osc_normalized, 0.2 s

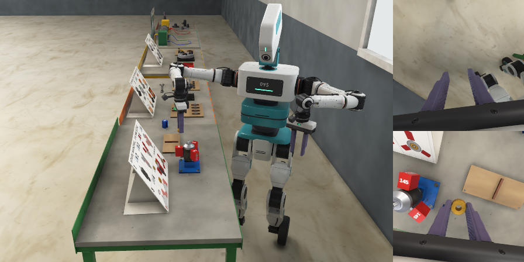R 444 -384 157, 0 0 -100, -84 -54 0, 32. L 459 240 149, 0 0 -100, -34 -94 0, 43. Base. Camera 2085 325 989, -85 -32 -43, -35 94 0

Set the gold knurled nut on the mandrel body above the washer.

[0.171, 0.142, 0.091, -0.002, -0.006, 0.541, 1.00, 0.000, 0.000, 0.000, 0.000, 0.000, 0.000, 0.33, 0.000, 0.000, 0.000]
